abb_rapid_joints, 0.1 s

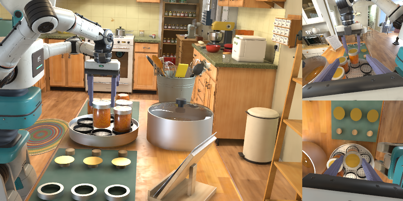R joints 139 27 -128 105 131 -73 154, 416 -134 172, 0 0 -100, -99 13 0, 73. L joints 95 60 -94 118 -33 35 -60, 412 12 224, 4 -94 -34, -100 -4 0, 108. Torso joints 387. Camera 496 -1515 561, 8 96 -26, 100 -7 5
T_ROB_R: MoveAbsJ [139.2,27.3,-127.7,105.2,130.5,-72.7,153.9], vmax, fine, tool0;
T_ROB_R: g_MoveTo 73.3;
T_ROB_L: MoveAbsJ [95.1,59.5,-93.9,117.5,-32.7,34.6,-60.2], vmax, fine, tool0;
T_ROB_L: g_MoveTo 108.5;
Set_torso [387.3];

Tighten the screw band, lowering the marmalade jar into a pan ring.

T_ROB_R: MoveAbsJ [138.5,27.5,-128.1,106.0,129.6,-71.6,154.2], vmax, fine, tool0;
T_ROB_R: g_MoveTo 62.6;
T_ROB_L: MoveAbsJ [93.1,65.1,-92.2,117.4,-31.5,38.5,-63.0], vmax, fine, tool0;
